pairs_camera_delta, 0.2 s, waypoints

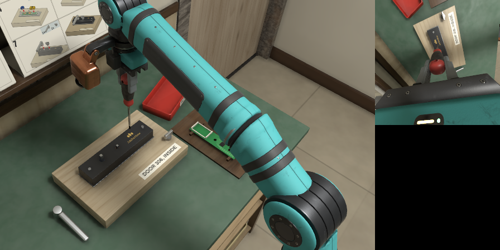R -153 -105 995, -8 65 75, 67 59 -45, 31. Base. Camera 992, 8 -65 -75

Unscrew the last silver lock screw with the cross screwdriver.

position x=-21 y=+18 z=-16 rotation rx=-2.4 ry=+19.7 rz=+22.5 grip=-10 | base forward=+0 left=+0 turn_left=+0.0
